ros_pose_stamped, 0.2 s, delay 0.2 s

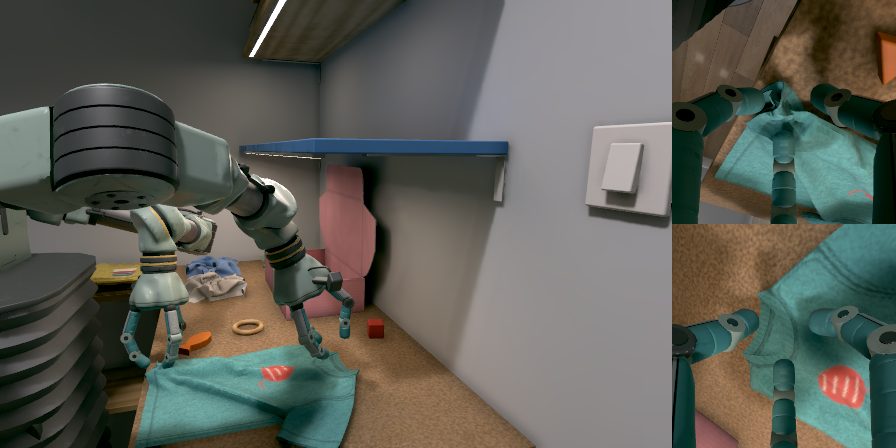R 618 -104 81, 40 1 -92, -92 0 -40, 42, tips 0 -29 147, 25 14 147, -25 15 147. L 344 -7 29, -1 -20 -98, 44 88 -19, 36, tips 0 30 147, 21 -12 147, -21 -12 146. Base. Camera 485 -735 385, 22 96 -17, 97 -23 1
right_pose: {position: {x: 0.6178, y: -0.1044, z: 0.0815}, orientation: {x: -0.692, y: 0.692, z: -0.143, w: 0.147}}
right_gripper: {position: 0.0418}
right_thumb: {thumb_x: 0.0000, thumb_y: -0.0288, thumb_z: 0.1468}
right_index: {index_x: 0.0249, index_y: 0.0142, index_z: 0.1468}
right_middle: {middle_x: -0.0254, middle_y: 0.0146, middle_z: 0.1468}
left_pose: {position: {x: 0.3438, y: -0.0075, z: 0.0294}, orientation: {x: 0.223, y: 0.969, z: -0.101, w: 0.019}}
left_gripper: {position: 0.0364}
left_thumb: {thumb_x: 0.0000, thumb_y: 0.0302, thumb_z: 0.1474}
left_index: {index_x: 0.0211, index_y: -0.0123, index_z: 0.1465}
left_middle: {middle_x: -0.0208, middle_y: -0.0121, middle_z: 0.1464}
base: {forward: 0.0000, left: 0.0000, turn_left: 0.000}

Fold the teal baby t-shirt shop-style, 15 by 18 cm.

right_pose: {position: {x: 0.6176, y: -0.1053, z: 0.0816}, orientation: {x: -0.692, y: 0.692, z: -0.143, w: 0.148}}
right_gripper: {position: 0.0424}
right_thumb: {thumb_x: 0.0000, thumb_y: -0.0289, thumb_z: 0.1468}
right_index: {index_x: 0.0243, index_y: 0.0142, index_z: 0.1468}
right_middle: {middle_x: -0.0256, middle_y: 0.0148, middle_z: 0.1465}
left_pose: {position: {x: 0.3565, y: -0.0257, z: 0.0756}, orientation: {x: 0.235, y: 0.972, z: -0.013, w: -0.001}}
left_gripper: {position: 0.0366}
left_thumb: {thumb_x: 0.0000, thumb_y: 0.0262, thumb_z: 0.1464}
left_index: {index_x: 0.0225, index_y: -0.0135, index_z: 0.1466}
left_middle: {middle_x: -0.0221, middle_y: -0.0131, middle_z: 0.1465}
base: {forward: 0.0001, left: -0.0001, turn_left: 0.000}
